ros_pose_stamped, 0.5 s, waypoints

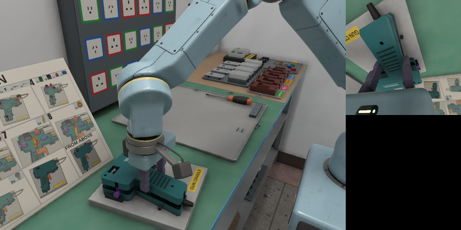R 443 387 65, -1 3 -100, -3 100 3, 45. Base. Camera 200 674 414, 48 -75 -46, -84 -55 1
pose: {position: {x: 0.4430, y: 0.3866, z: 0.0649}, orientation: {x: 0.015, y: -1.000, z: -0.016, w: 0.004}}
gripper: {position: 0.0453}
base: {forward: 0.0000, left: 0.0000, turn_left: 0.000}

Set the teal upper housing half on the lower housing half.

pose: {position: {x: 0.4419, y: 0.3882, z: 0.0549}, orientation: {x: 0.016, y: -1.000, z: -0.005, w: 0.001}}
gripper: {position: 0.0357}
